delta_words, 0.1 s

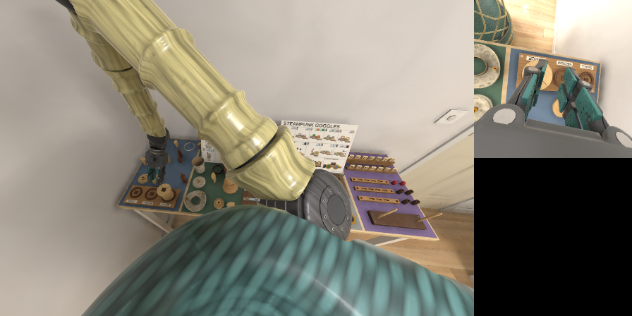R -394 670 387, -27 87 -42, -95 -16 27, 29. Base. Camera 847, 0 79 61, 100 0 0

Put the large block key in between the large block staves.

R left 12 down 9 away 18 tipaway 5 cw 7 tipleft 2 B500500500
